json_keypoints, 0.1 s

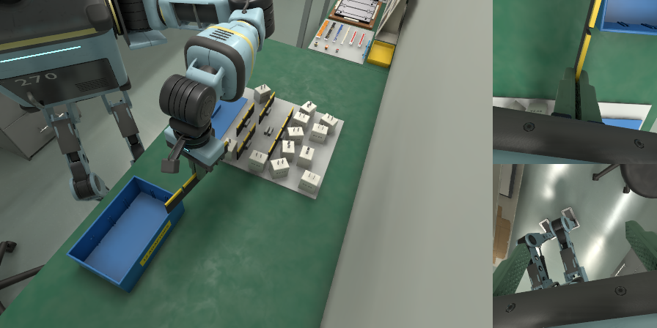R 280 -299 258, 0 0 -100, -26 -97 0, 110. L 548 237 147, 0 0 -100, -86 -51 0, 3. Base. Camera 908 152 682, -51 29 -81, 43 90 5
{"right": {"points": [279.3, -298.5, 377.5, 296.5, -235.7, 257.6, 263.0, -361.3, 257.5]}, "left": {"points": [548.5, 236.9, 267.0, 538.7, 231.2, 147.0, 558.1, 242.6, 147.0]}, "base": [0.0, 0.0, 0.000]}

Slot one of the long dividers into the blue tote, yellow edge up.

{"right": {"points": [279.0, -298.5, 377.4, 296.2, -235.6, 257.5, 262.7, -361.2, 257.3]}, "left": {"points": [546.4, 183.6, 269.0, 537.5, 178.8, 149.0, 555.1, 188.5, 149.0]}, "base": [-0.3, 0.0, 0.000]}
